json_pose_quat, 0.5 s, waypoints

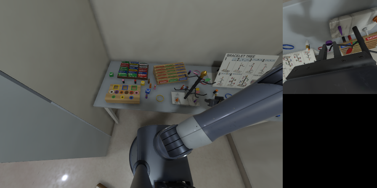R 349 -360 115, 65 -1 -76, 1 100 0, 21. Base. Camera 9 151 742, 54 -1 -84, -1 -100 0
{"arm": {"position": [0.349, -0.360, 0.115], "rotation": [0.343, 0.005, 0.939, -0.002], "gripper": 0.021}, "base": [0.000, 0.000, 0.000]}

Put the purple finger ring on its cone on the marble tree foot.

{"arm": {"position": [0.354, -0.314, 0.095], "rotation": [0.343, -0.003, 0.939, 0.000], "gripper": 0.015}}
